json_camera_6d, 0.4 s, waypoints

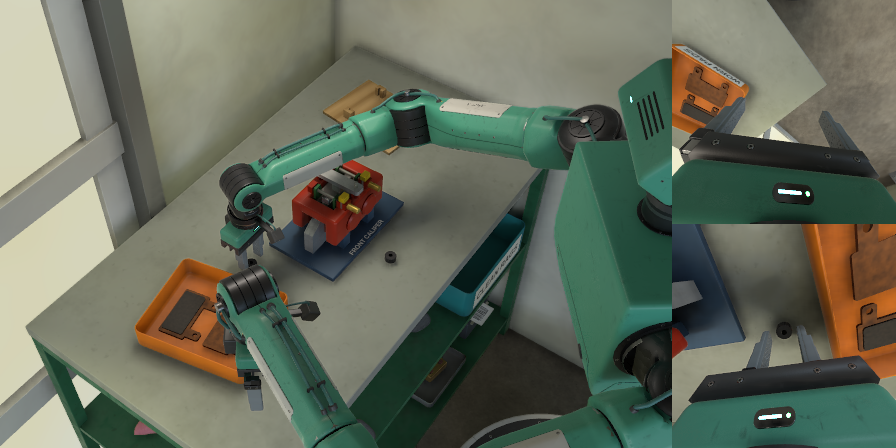R -177 69 1789, 0 67 75, -58 61 -54, 38. L -128 242 1411, 0 67 74, 3 74 -67, 110. Base. Camera 1415, 0 -67 -74
{"right": {"position": [-0.177, 0.069, 1.789], "rotation": [0.813, 0.435, -0.388, -0.583, 0.606, -0.541], "gripper": 0.038}, "left": {"position": [-0.128, 0.242, 1.411], "rotation": [1.000, -0.022, 0.017, 0.028, 0.744, -0.668], "gripper": 0.110}, "base": [0.000, 0.000, 0.000]}

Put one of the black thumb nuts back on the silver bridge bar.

{"right": {"position": [-0.177, 0.082, 1.804], "rotation": [0.809, 0.444, -0.384, -0.587, 0.606, -0.536], "gripper": 0.038}, "left": {"position": [-0.128, 0.242, 1.411], "rotation": [1.000, -0.021, 0.018, 0.028, 0.744, -0.667], "gripper": 0.110}, "base": [0.000, 0.000, 0.000]}
